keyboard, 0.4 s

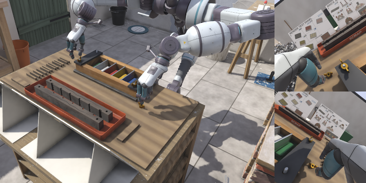R -324 682 1253, -4 100 -7, -57 -8 -82, 19, tips 21 32 153, 22 89 155, 9 54 93. L 64 678 855, -4 100 -6, 57 7 82, 14, tips 22 -34 153, 23 -81 154, 9 -54 93. Base. Camera 1571, 3 60 80, 100 -4 0

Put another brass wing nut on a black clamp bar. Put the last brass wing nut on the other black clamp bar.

R> f2 x4 index 0 -1 0 L> f3 x2 index 1 -1 0 middle 1 0 1
